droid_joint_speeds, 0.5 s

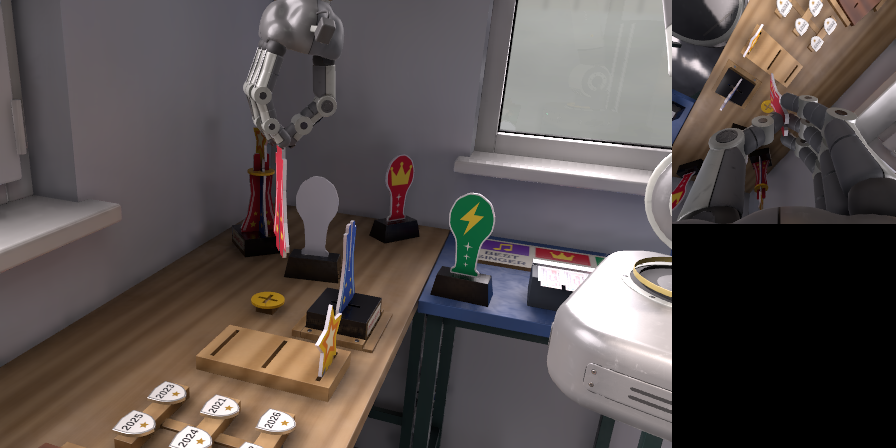R joints 4 10 10 100 -14 74 -71, 576 88 335, 11 14 -98, 58 80 18, 0, tips 0 -13 175, 30 4 176, 0 11 179, -30 7 177. Torso joints 688. Camera 33 693 473, 56 -77 -32, -80 -60 5

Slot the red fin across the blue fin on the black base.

[0.28, -0.04, 0.02, -0.24, -0.19, 0.66, -1.70, 1.00, 0.000, 0.000, 0.000, 0.000, 0.000, 0.000, 0.000, 0.000, 0.000, 0.000, 0.000, 0.000, 0.000]
